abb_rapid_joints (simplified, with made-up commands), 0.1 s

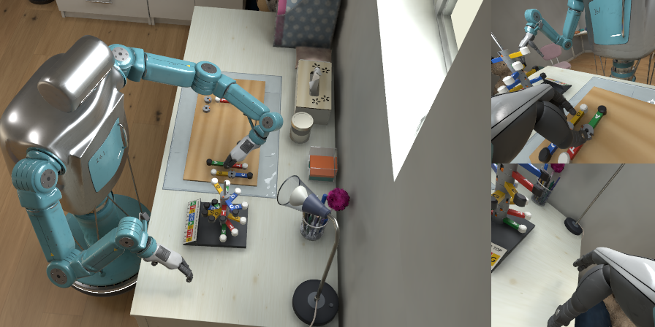R joints 29 27 -8 128 23 -103 22, 492 -263 118, 0 0 -100, 100 0 0, 96, tips 15 -12 123, 21 106 124, 4 106 125. L joints 78 31 -71 53 111 -100 -72, 496 218 67, -42 8 -91, 20 98 0, 22, tips 15 -21 124, 15 -73 126, 6 -43 74. Torso joints 237. Base. Camera 877 -816 1630, -17 54 -82, 94 34 3
T_ROB_R: MoveAbsJ [29.4,26.6,-7.7,127.7,22.9,-102.9,22.2], v10, fine, tool0;
T_ROB_R: g_MoveTo 96.0;
T_ROB_R: Set_thumb [15.0,-12.0,123.1];
T_ROB_R: Set_index [21.2,105.6,124.3];
T_ROB_R: Set_middle [4.0,106.3,125.3];
T_ROB_L: MoveAbsJ [78.0,30.5,-70.7,52.8,111.0,-99.7,-71.8], v10, fine, tool0;
T_ROB_L: g_MoveTo 22.4;
T_ROB_L: Set_thumb [15.1,-20.9,124.3];
T_ROB_L: Set_index [14.9,-73.4,125.7];
T_ROB_L: Set_middle [6.1,-43.2,74.2];
Set_torso [236.6];
Set_base [0.0,0.0,0.0];

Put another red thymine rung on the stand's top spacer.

T_ROB_R: MoveAbsJ [29.5,26.7,-7.6,127.8,23.0,-103.0,22.2], v10, fine, tool0;
T_ROB_L: MoveAbsJ [77.2,30.1,-70.8,52.1,110.4,-99.6,-73.5], v100, fine, tool0;
T_ROB_L: g_MoveTo 22.2;
T_ROB_L: Set_thumb [15.1,-21.0,124.3];
T_ROB_L: Set_index [14.8,-72.8,125.6];
T_ROB_L: Set_middle [6.0,-43.5,73.9];
Set_base [-0.2,0.2,0.0];
